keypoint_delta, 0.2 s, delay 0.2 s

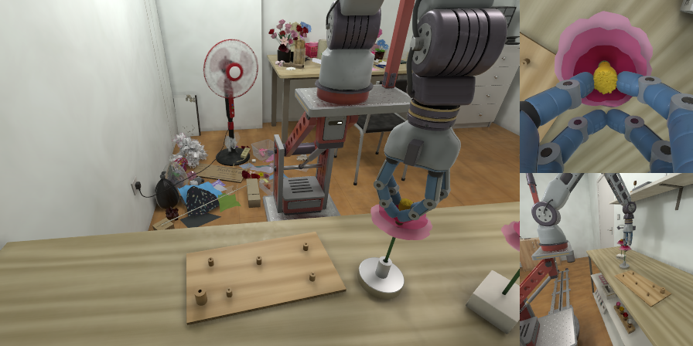R 236 312 376, 0 100 -2, 75 -2 -66, 16, tips 19 -16 147, 18 16 147, -18 6 146, -18 -7 146. Base. Camera 1327, -1 54 84, 100 1 0

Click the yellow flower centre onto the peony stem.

R500501500490500509510500491t500492500i500508500m500510500r500489500 B500500500
